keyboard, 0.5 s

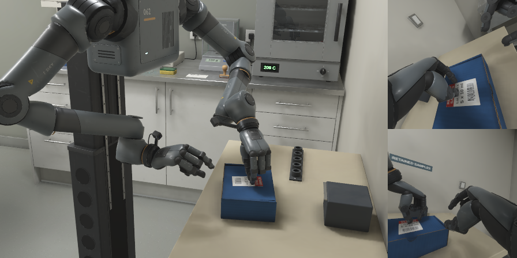R 33 488 1007, 84 54 -9, 37 -68 -63, 16, tips 17 24 124, 26 69 125, 6 44 75, -13 41 67. L 173 534 1058, 6 99 -16, -31 17 94, 4, tips 16 -32 123, 25 -60 125, 6 -44 75, -13 -40 67. Base. Camera 613, 0 35 94, 100 -1 0

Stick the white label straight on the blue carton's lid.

R> s1 L> a19 r10 w2 x1 thumb -1 0 0
